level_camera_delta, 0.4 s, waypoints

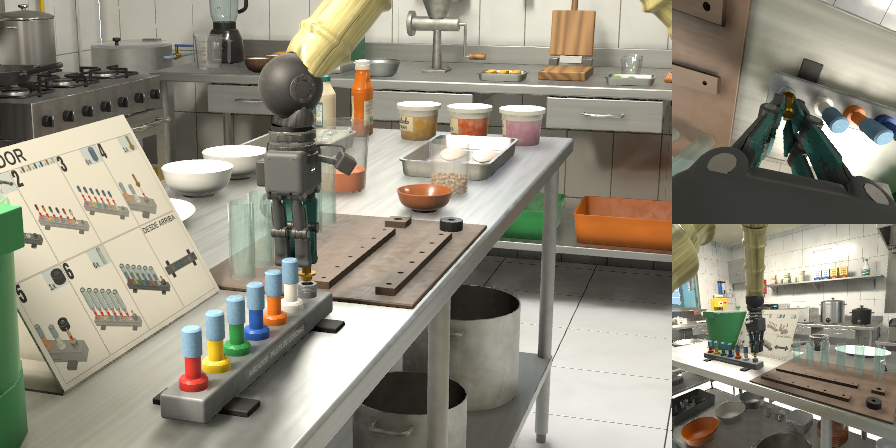R -58 412 1498, 2 100 0, -33 0 -94, 11. Base. Camera 1388, 0 24 97, 100 1 0

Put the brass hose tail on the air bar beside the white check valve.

R500517500499500500489 B500500500
